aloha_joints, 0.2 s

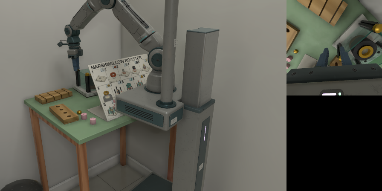R joints -17 40 -11 89 8 54 -30, 615 92 185, -3 -2 -100, 54 -84 0, 30. Torso joints 595. Base. Camera -640 1029 617, 57 -73 -37, -78 -62 2
[-0.304, 0.698, -0.200, 1.546, 0.145, 0.947, -0.515, 0.27, 0.595, 0.000, 0.000, 0.000]

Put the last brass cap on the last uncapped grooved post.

[-0.356, 0.647, -0.166, 1.662, 0.090, 0.888, -0.587, 0.34, 0.595, 0.000, 0.000, 0.000]
